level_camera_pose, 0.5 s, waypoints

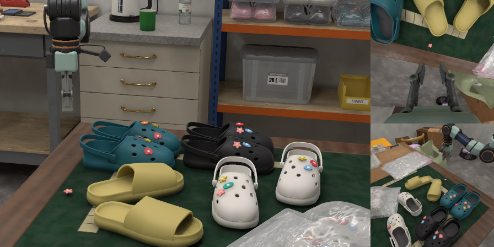R -272 460 1434, 0 100 -4, 16 -4 -99, 34. Camera 705, 1 33 94, 100 -3 0
R432615608500600496516496401034

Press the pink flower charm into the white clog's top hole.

R432648608
